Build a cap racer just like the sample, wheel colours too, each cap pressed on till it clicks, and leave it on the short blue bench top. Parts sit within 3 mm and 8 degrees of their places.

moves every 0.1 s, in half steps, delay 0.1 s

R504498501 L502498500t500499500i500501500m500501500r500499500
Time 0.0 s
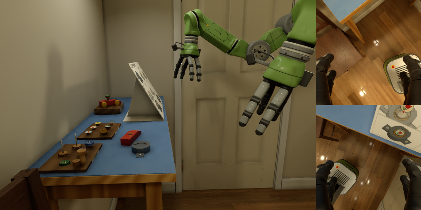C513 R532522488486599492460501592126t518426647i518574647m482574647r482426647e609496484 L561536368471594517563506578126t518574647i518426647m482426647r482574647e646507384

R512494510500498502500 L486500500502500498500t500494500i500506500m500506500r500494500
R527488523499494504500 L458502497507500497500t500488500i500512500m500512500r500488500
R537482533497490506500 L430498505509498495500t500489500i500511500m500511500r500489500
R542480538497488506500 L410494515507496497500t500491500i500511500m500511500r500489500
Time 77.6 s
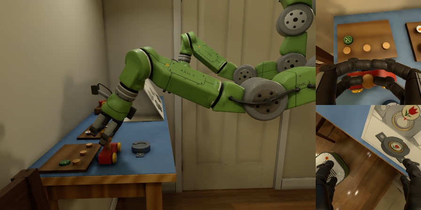C513 R522541497475595484440498580126t518426647i518574647m482574647r482426647e597521480 L456556391446584509515500599000t518511625i518498623m482484630r482516630e563525375

L502508498t500498500i500504498m500520488r500480488
Lt500502501i500499500m500515492r500485492
L502498500t500506503i500494503m500509496r500491496
Lt500509504i500489505m500503499r500497499
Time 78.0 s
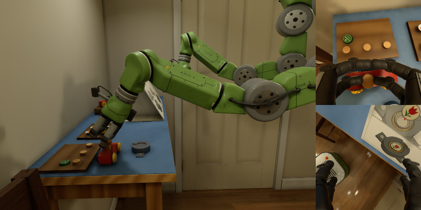C513 R522541497475595484440498580126t518426647i518574647m482574647r482426647e597521480 L456557391446584509515500599000t518513627i518497624m482483630r482517630e563525375

Li500489505m500503499r500498499
L500502500t500506502i500489503m500499499r500501499
L498504500t500506502i500488502m500494500r500506500
Lt500506501i500487501m500491500r500508500
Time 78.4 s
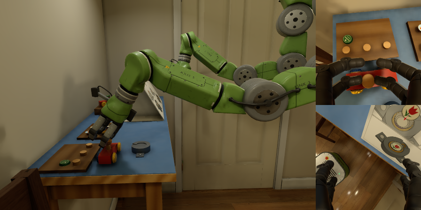C513 R522541497475595484440498580126t518426647i518574647m482574647r482426647e597521480 L456557391446584509515500599024t518522630i518483630m482481630r482520630e563525375

Li500491501r500508500
Lr500504500
hold
hold
L500480498500498500500
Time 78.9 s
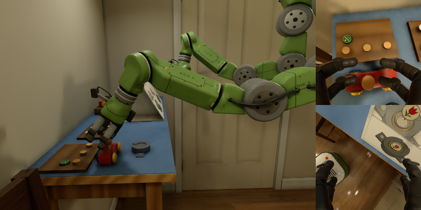C513 R522541497475595484440498580126t518426647i518574647m482574647r482426647e597521480 L456557391446584509515500599036t518526631i518474630m482474630r482526630e563525375

L495464495500494500500t500501500i500499500r500501500
L468472485500490500500
L442496472498486500500
L427510465498482500500
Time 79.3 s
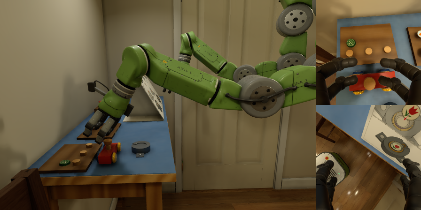C513 R522541497475595484440498580126t518426647i518574647m482574647r482426647e597521480 L451553389446584506510500600038t518527631i518473630m482474630r482527630e556521375

L423516463500482502500
L427516465500484502500
L438516469500486502500
L461518479500490502500
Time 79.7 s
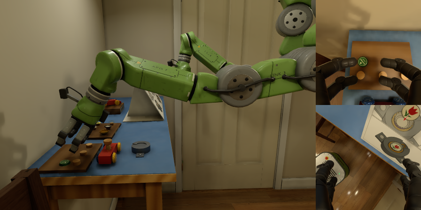C513 R521541497475595484440498580126t518426647i518574647m482574647r482426647e597521480 L436556382446584499499500600038t518527631i518473630m482474630r482527630e546515375

L482520489500494502500
L495512495500496502500
hold
hold
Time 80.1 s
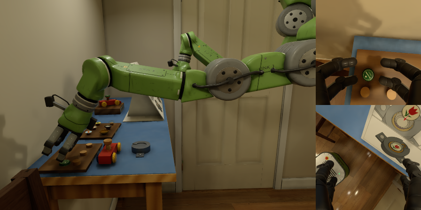C513 R522541497475595484440498580126t518426647i518574647m482574647r482426647e597521480 L430560379446584496493500600038t518527631i518473630m482473630r482527630e541512374

hold
hold
L498514500
L494526501
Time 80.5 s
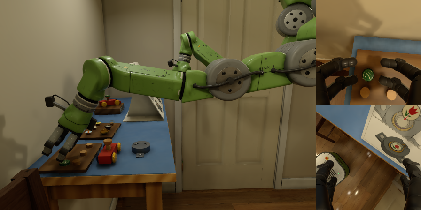C513 R522541497475595484440498580126t518426647i518574647m482574647r482426647e597521480 L430561379446584496493500600038t518527631i518473630m482473630r482527630e541512374

L496528501
L500520500t500496500i500503500m500502500r500497500
L502514498t500491500i500508500m500508500r500492500
Lt500496500i500503500m500503500r500497500
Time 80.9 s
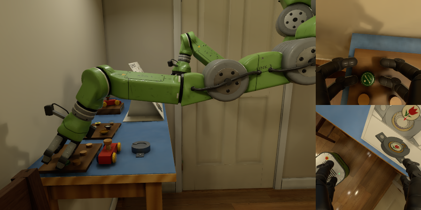C513 R522541497475595484440498580126t518426647i518574647m482574647r482426647e597521480 L429566379446584496493500600031t518523631i518476631m482476630r482525630e540512374

Lt500499499i500503499m500504499r500496499
Lt500498498i500505497m500506497r500493497
Lt500496498i500507497m500507497r500492497
Lt500496499i500506498m500507498r500493498
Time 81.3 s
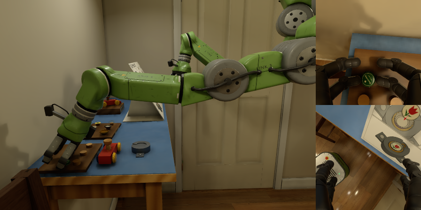C513 R522541497475595484440498580126t518426647i518574647m482574647r482426647e597521480 L429566379446584496493500600021t518519629i518482628m482480629r482521629e540512374

Lt500497499i500504499
hold
Lr500493498
L502502500
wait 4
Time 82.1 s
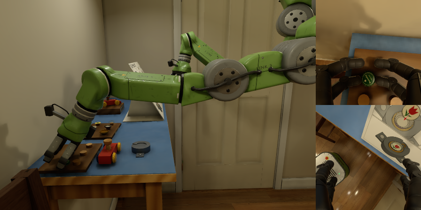C513 R522541497475595484440498580126t518426647i518574647m482574647r482426647e597521480 L429566379446584496493500600015t518516628i518486627m482480629r482520629e540512374

L502476498500502500500
L506448501500504500500
L524426504500506502500
L549426510500510500500
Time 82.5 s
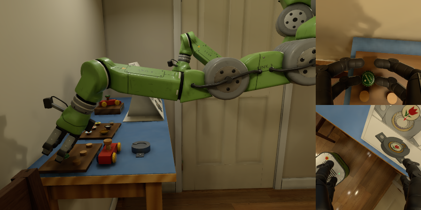C513 R521541497475595484440498580126t518426647i518574647m482574647r482426647e597521480 L429559379446584497495500600015t518516628i518486627m482480630r482520630e540511374

L576450517500512500500
L596478520500512500500e573548500
L606498522500512498500e583554500
L606500522500514498500e582546497
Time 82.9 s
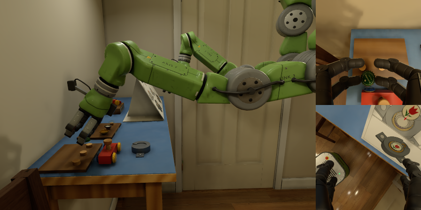C513 R522541497475595483440498580126t518426647i518574647m482574647r482426647e597521480 L449551383445583502505500600015t518516628i518486627m482480630r482520630e557521374

L604502521500514498500
L598502520500512498500
L576500517500510498500
L553500511
